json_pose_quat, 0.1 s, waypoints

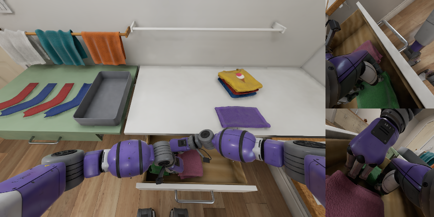R 349 -40 704, 1 33 -94, 1 94 33, 4, tips 18 36 124, 21 56 127, 4 55 125, -13 54 122. L 262 -32 706, 0 33 -94, 0 94 33, 5, tips 12 -38 123, 19 -58 125, 5 -57 125, -13 -54 122. Base. Head 0 52. Camera 140 0 1357, 62 0 -78, 0 -100 0
{"right": {"position": [0.349, -0.040, 0.704], "rotation": [0.004, 0.004, 0.986, 0.168], "gripper": 0.004, "thumb": [0.018, 0.036, 0.124], "index": [0.021, 0.056, 0.127], "middle": [0.004, 0.055, 0.125], "ring": [-0.013, 0.054, 0.122]}, "left": {"position": [0.262, -0.032, 0.706], "rotation": [0.001, 0.000, -0.986, -0.169], "gripper": 0.005, "thumb": [0.012, -0.038, 0.123], "index": [0.019, -0.058, 0.125], "middle": [0.005, -0.057, 0.125], "ring": [-0.013, -0.054, 0.122]}, "base": [0.000, 0.000, 0.000], "head": [0.000, 0.902]}

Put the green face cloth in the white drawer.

{"right": {"position": [0.349, -0.041, 0.705], "rotation": [0.000, 0.005, 0.988, 0.151], "gripper": 0.032, "thumb": [0.015, 0.022, 0.125], "index": [0.021, 0.072, 0.125], "middle": [0.004, 0.070, 0.125], "ring": [-0.013, 0.072, 0.122]}, "left": {"position": [0.262, -0.033, 0.706], "rotation": [0.001, 0.000, -0.988, -0.152], "gripper": 0.032, "thumb": [0.015, -0.021, 0.125], "index": [0.021, -0.072, 0.125], "middle": [0.004, -0.070, 0.125], "ring": [-0.013, -0.068, 0.122]}, "head": [0.000, 0.903]}
